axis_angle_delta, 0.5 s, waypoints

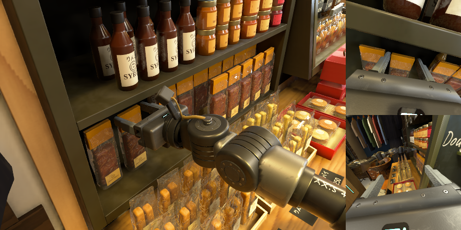R 480 -76 260, 6 100 -7, 100 -6 5, 110. L 686 671 159, 99 8 -12, 8 -100 0, 68. Camera 266 942 476, 61 -57 -55, -71 -71 -4

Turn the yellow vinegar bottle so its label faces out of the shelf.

right position: 0.0 0.0 0.0
left position: -0.3 -0.1 1.3; rotation: -0.43 0.15 -0.89 0.1; gripper: 7.1
